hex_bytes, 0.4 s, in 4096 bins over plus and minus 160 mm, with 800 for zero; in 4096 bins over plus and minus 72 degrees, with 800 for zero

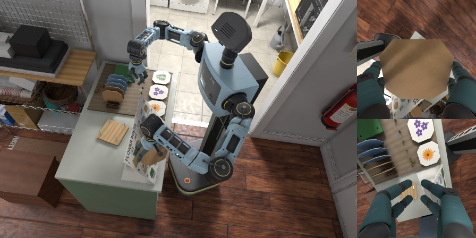R -136 995 919, 0 100 -1, 91 0 -43, 16, tips 19 -16 131, 19 16 131, -19 16 131, -19 -16 131. L -32 987 484, 0 100 1, -87 0 -50, 112, tips 19 72 127, 19 -73 127, -19 -73 127, -19 73 127. Base. Camera 2142, 8 83 56, 100 -9 0

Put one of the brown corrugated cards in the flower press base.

7F480C7FC800800800DC58008008008008008008008008008008008008118058038008008000008008008008008008008008008008008008008007D87C4
